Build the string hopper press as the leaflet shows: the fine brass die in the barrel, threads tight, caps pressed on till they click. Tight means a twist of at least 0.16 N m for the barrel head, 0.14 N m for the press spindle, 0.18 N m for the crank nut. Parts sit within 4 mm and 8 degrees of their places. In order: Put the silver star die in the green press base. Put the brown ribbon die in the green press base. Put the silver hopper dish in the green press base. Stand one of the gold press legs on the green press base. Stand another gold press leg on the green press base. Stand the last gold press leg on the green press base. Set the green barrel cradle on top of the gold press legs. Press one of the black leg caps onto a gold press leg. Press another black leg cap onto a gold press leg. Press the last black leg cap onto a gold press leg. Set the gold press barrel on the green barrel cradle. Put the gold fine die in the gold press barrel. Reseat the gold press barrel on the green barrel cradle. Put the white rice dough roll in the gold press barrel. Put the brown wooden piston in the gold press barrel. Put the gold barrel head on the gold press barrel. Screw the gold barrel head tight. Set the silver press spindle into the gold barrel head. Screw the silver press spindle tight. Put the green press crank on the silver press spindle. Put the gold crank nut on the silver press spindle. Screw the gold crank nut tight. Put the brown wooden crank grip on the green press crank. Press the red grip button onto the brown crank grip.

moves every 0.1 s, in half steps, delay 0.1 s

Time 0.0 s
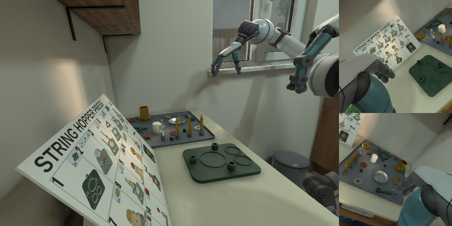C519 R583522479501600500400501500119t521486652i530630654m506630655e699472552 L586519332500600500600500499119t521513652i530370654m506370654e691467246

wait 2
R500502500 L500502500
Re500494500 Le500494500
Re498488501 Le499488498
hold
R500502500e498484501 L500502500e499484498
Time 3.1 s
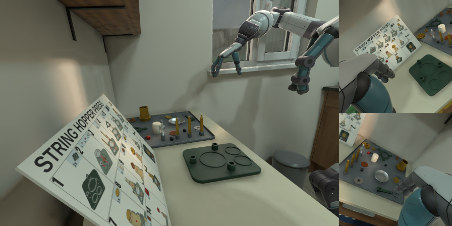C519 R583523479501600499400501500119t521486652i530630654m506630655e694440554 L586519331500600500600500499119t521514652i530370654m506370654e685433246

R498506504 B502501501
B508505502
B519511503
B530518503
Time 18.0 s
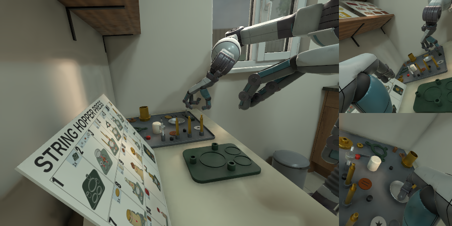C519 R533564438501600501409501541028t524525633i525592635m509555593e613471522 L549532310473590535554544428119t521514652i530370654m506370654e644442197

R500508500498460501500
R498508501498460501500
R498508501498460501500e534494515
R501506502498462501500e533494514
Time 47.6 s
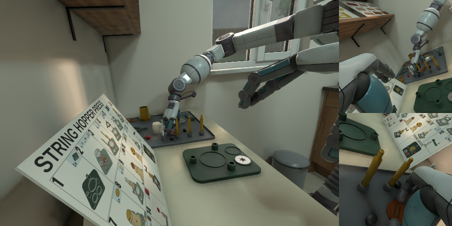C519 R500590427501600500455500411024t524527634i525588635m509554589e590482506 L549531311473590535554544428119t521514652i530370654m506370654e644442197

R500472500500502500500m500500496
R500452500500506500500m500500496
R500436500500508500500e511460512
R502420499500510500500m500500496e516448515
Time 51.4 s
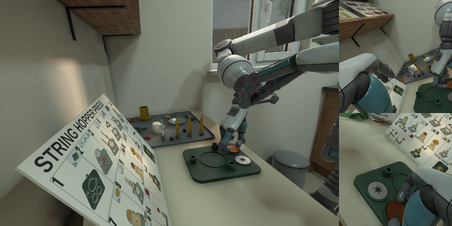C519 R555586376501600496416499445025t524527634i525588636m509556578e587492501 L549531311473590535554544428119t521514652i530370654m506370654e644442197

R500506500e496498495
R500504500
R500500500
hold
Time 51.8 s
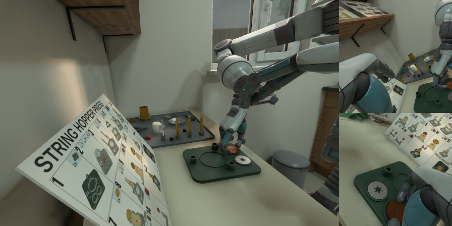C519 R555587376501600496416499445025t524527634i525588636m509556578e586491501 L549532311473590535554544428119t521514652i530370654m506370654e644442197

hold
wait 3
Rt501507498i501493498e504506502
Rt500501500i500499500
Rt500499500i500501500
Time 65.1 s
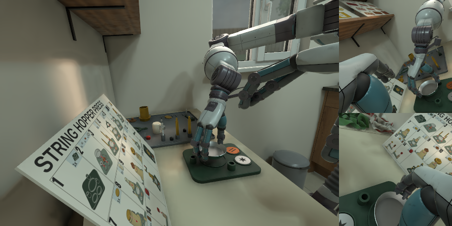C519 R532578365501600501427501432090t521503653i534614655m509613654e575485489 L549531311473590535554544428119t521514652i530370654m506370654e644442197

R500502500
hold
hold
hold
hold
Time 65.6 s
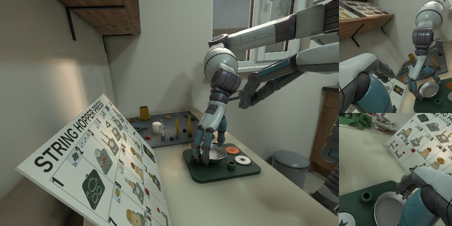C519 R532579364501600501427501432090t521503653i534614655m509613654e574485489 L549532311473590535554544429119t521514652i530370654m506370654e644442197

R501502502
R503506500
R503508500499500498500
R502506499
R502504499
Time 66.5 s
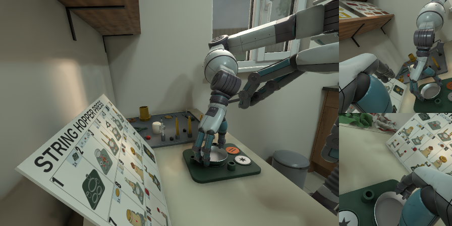C519 R533581364502600500427501432090t521503653i534614655m509613654e575487489 L549531311473590535554544428119t521514652i530370654m506370654e644442197

R500508500
hold
hold
R500500500
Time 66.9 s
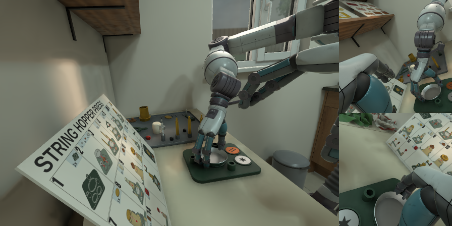C519 R533583364502600500427501432090t521503653i534614655m509613654e575487489 L549531311473590535554544428119t521514652i530370654m506370654e644442197

hold
Rt500508501i500496501m500496500
Rt500502500i500499500m500499500
Rt500499500i500501500m500501500
hold
Ri500501500m500501500
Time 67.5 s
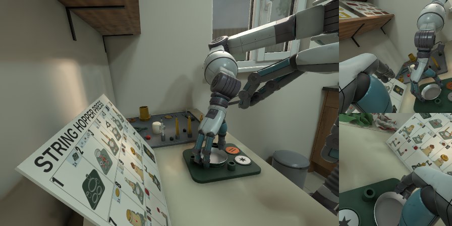C519 R533583364502600500427501432093t521501653i534615655m509614655e575488489 L549532311473590535554544428119t521514652i530370654m506370654e644442197

Rt500499500i500501500m500501500
Rt500498500i500503500m500503500
Rt500498500
hold
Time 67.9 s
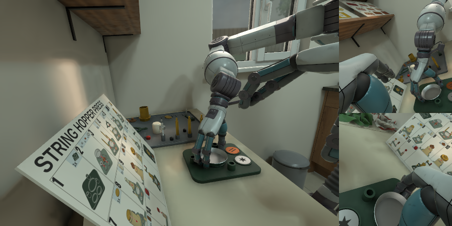C519 R533583364502600500427501432099t521498653i534618655m509617655e575488489 L549532311473590535554544428119t521514652i530370654m506370654e644442197

Rm500501500
Rm500501500
hold
R500496500
R500488500
R500478500
R500470500
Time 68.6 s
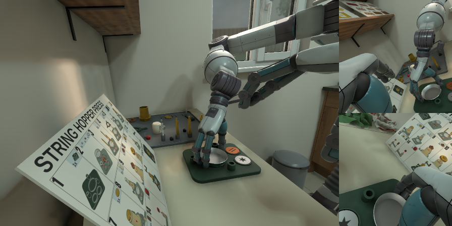C519 R533580364502600500427501432099t521498653i534618655m509618655e575486489 L549532311473590535554544429119t521514652i530370654m506370654e644442197

R500470500
R500482500
R501496502500500500500
R500500500
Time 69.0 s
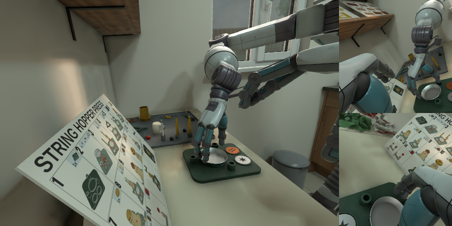C519 R533576365501600500427501432099t521498653i534618655m509618655e575484490 L549532311473590535554544429119t521514652i530370654m506370654e644442197

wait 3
Rt501499500i499501500m500497500
Rt501496500i496505500m498476494
Rt500492499i492508499m498452476
Rt500490499i490508499m499447453
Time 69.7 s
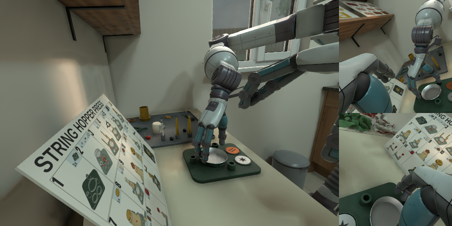C519 R533576364501600500427501432093t521494653i530623655m507592647e575484490 L549532311473590535554544428119t521514652i530370654m506370654e644442197

Rt500492499i492507498m501462451
Ri495503499
hold
Rm501498492
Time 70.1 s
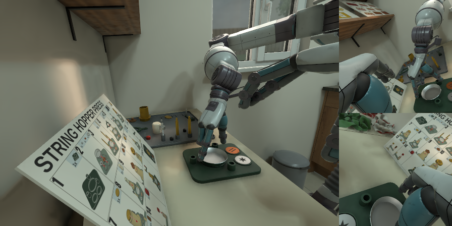C519 R533576364501600500427501432085t521487652i522629653m508555599e575484490 L549532311473590535554544428119t521514652i530370654m506370654e644442197

Ri500499500m500500494
R501492510500504500500t500503501i500496501e504490507
R501480523500508500500t500507501i500493501
R500468540500514500500t500510501i500491501
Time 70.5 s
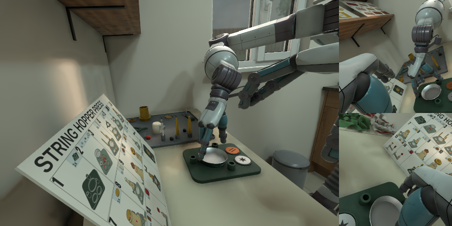C519 R533574367501600500425501434080t521489653i522625654m508555593e576483492 L549532310473590535554544429119t521514652i530370654m506370654e644442197

R501462552500518500500t500511501i500489501
R503454567500522500500t500511500i500489500
R501446577500526500500t500511500i500489500e550470554
R500442585501528502500t500510500i500489500e557464556
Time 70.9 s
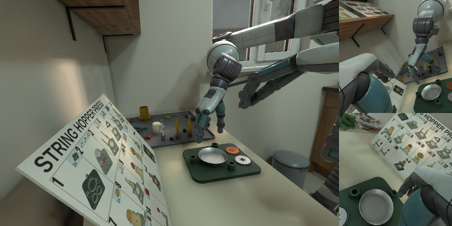C519 R533565380501600499416501446059t522504653i522610655m508555593e585479502 L549532311473590535554545429119t521514652i530370654m506370654e644442197

R503442588503530500500t500510500i500490500e561468558
R503450591502530499500t500511500i500489500e565478552
R502464597502530499500t500510500i500489500e567482553
R498474595501528502500t500509500i500489500e568486547
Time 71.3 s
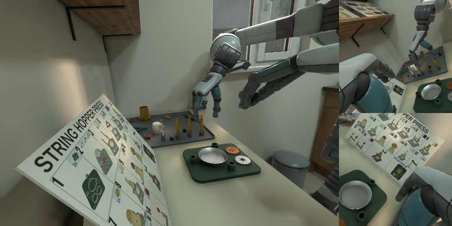C519 R533554399500600500406500466040t522516653i522597655m508555593e599473514 L549531310473589536554545429119t521514652i530370654m506370654e644442197

R501490587502524499500t500509500i501489500e562494541
R501498577502520499500t500509500i501489500e555498532
R501508565502518499500t500510500i500495500e544500526
R500514545501514502500t500510500i500495500
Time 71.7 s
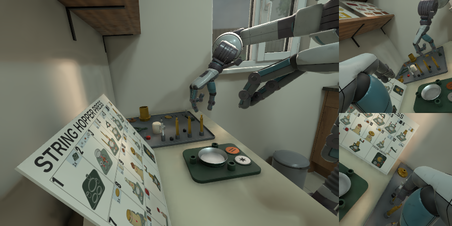C519 R534554415501600500402501481023t521526654i523585655m508555593e612473521 L549532311473590535554545429119t521514652i530370654m506370654e644442197

R500520527501510502500t500501499
R499518511t500500499i500499500
R500510503502502499500t500501500i500499500
Rt500502500i500498500
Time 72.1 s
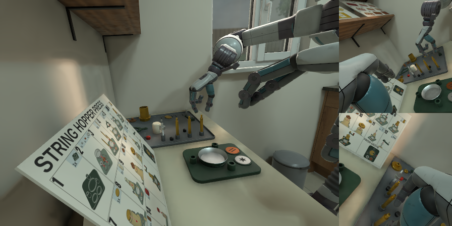C519 R534557419501600500401501485019t521530653i523584655m508555593e613474522 L549531311473590535554544428119t521514652i530370654m506370654e644442197

R500500500t500499500i500499500
Rt500501500
R500508500t500502500i500498500
R500518497t500507499i501493499m500500498
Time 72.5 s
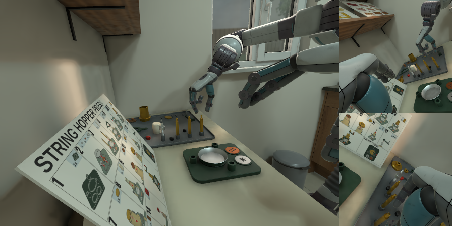C519 R534557419501600500401501486017t522531653i523582655m508555593e613474522 L549531311473590535554544428119t521514652i530370654m506370654e644442197

R499530496t500501500i500501500m501500500
R500536497t500501500i500502500
R500540500m500500501
R500536500
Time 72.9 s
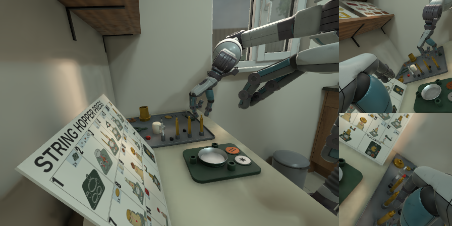C519 R534564418501600501401501486014t522534653i523582655m509555593e612477521 L549532311473590535554544428119t521514652i530370654m506370654e644442197

R500530500
R500522500
R500512500
hold
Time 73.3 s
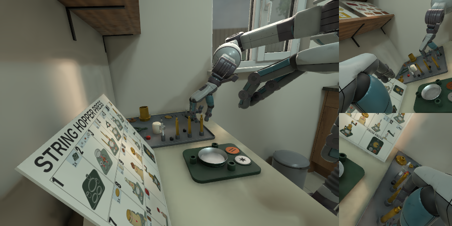C519 R534569418501600501401501486014t522534653i523582655m508555593e611479521 L549532311473590535554544428119t521514652i530370654m506370654e644442197

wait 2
Rt500504500i500496500
Rt500505500
Ri500495500
Rt500504500i501495500
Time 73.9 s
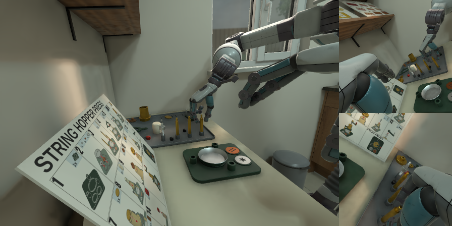C519 R534569418501600500401501486008t522538653i523578655m508555593e611479521 L549532311473590535554544428119t521514652i530370654m506370654e644442197

Rt500503500i501495500
Rt500503500i501495500
Rt499503500i500495500
Rt499503500i500495500
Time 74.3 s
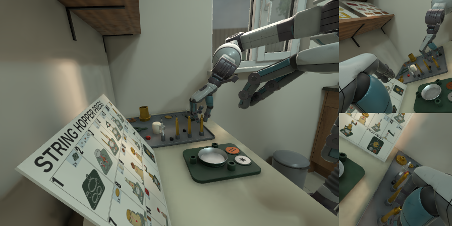C519 R534569418501600500401501486002t522541653i524573655m508555593e611479521 L549532311473590535554544428119t521514652i530370654m506370654e644442197

Rt500501499i500498499
Rt501504499i501495498m500500498
Rt501508498i501493497m500499496
Rt501509498i501492498
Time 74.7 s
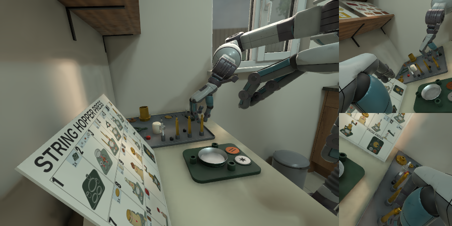C519 R534569418501600500401501486001t521541653i524572655m508554591e611479521 L549532311473590535554544428119t521514652i530370654m506370654e644442197

Rt501509498m500500496
Ri501491498m500500496
Rm500500496
Rm500500496
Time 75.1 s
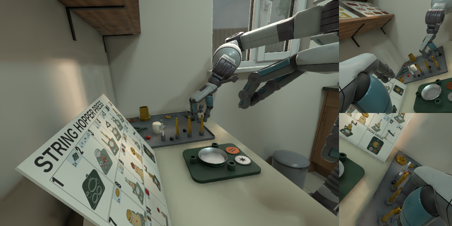C519 R534569418501600500401501486000t521542653i524571655m508554586e611479521 L549532311473590535554544428119t521514652i530370654m506370654e644442197

hold
R500492500m500500496
R500480500
R498464491500496500500t501509497m500500496e497480500
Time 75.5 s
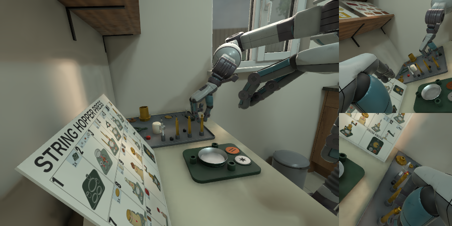C519 R534567418501600500401501485000t521542653i524571655m509554582e611479521 L549532311473590535554544429119t521514652i530370654m506370654e644442197

R494456481500490500500
R486460457500480500500m500501498
R476474430500470500500
R470486414500464500500e435488459
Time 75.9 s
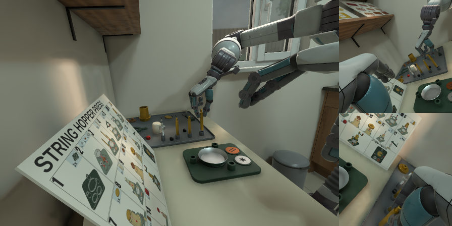C519 R531560410500600501404500472001t521542653i524571655m509555579e606475518 L550531311473590535554544428119t521514652i530370654m506370654e644442197

R468492411500462500500e431486454
R468492411500460500500e432486450
R470492412499460498500e433488447
R469488410497462500500e434486443
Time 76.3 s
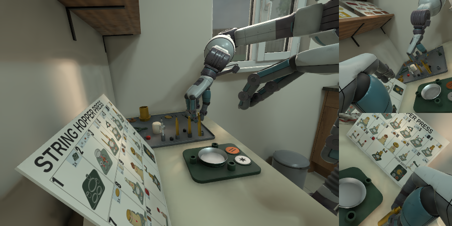C519 R524558391501600501416501446001t521542653i524571655m509555579e591472507 L549531311473590535554544428119t521514652i530370654m506370654e644442197

R470494412500462500500e434486440
R469492413498462501500e437484438
R470494414498464501500e440484435
R474498422499468498500
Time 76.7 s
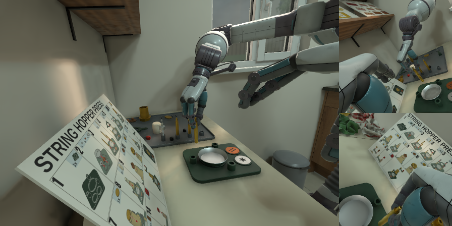C519 R518557373500600501433501426001t521542653i524571655m509555579e577469494 L549532311473590535554544428119t521514652i530370654m506370654e644442197

R478498432499472498500
R483510454498478501500
R490520474498486501500
R496520490498492501500
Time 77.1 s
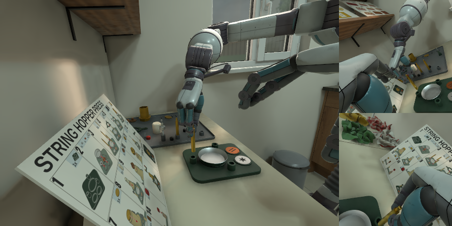C519 R514559362500600501446501416001t521542653i524571655m509555579e570469485 L549532310473590535554544428119t521514652i530370654m506370654e644442197

hold
R500500500500500500500
hold
hold
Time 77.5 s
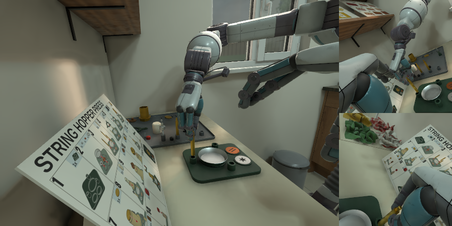C519 R514560362501600501447501415001t521542653i524571655m509555579e570470484 L549531311473590535554544428119t521514652i530370654m506370654e644442197

R498498501496500501500
R500498503489500502500
R500498503489500502500
Rt502508498i501491497m500501500
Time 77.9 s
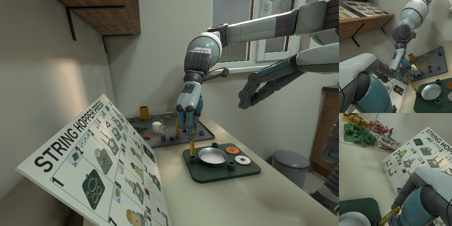C519 R514560362500600496447496415001t521542653i524571655m509555579e572472487 L549532311473590535554544429119t521514652i530370654m506370654e644442197

hold
hold
hold
R501500502
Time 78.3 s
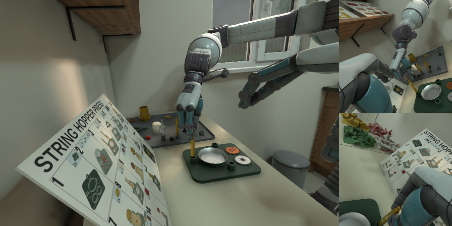C519 R514560362499600495447496415001t522542653i524571655m509556579e572472487 L549532310473590535554544429119t521514652i530370654m506370654e644442197

hold
R503500503
R501500502
hold
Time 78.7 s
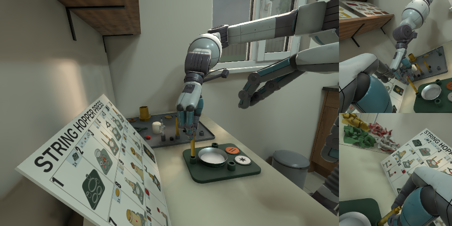C519 R514560362499600495447495415001t522542653i524571655m509556579e572472487 L549531311473590535554544428119t521514652i530370654m506370654e644442197

hold
hold
R497502500
hold
R499504498e496494495
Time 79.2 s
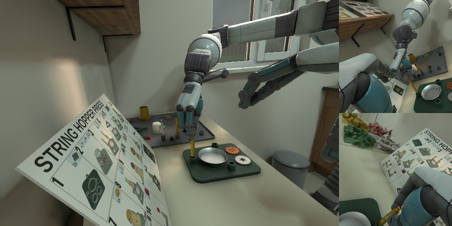C519 R514561362499600495447496415001t522542653i524571655m509556579e572473487 L549532311473590535554544428119t521514652i530370654m506370654e644442197

hold
R500502500
R500502500
R500504500
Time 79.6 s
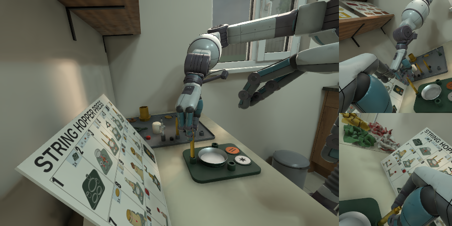C519 R514562362499600495447496415001t522542653i524571655m509556579e571472487 L549531311473590535554544429119t521514652i530370654m506370654e644442197

R500506500
R500506500
R500506500
R500508500
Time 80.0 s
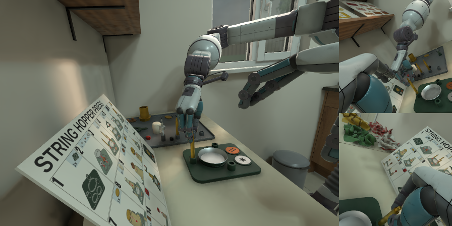C519 R514563362500600495447496415001t522542653i524571655m509556579e571473486 L549532311473590535554544428119t521514652i530370654m506370654e644442197

R500510500
R500510500502500499500
R500510500
R499510498
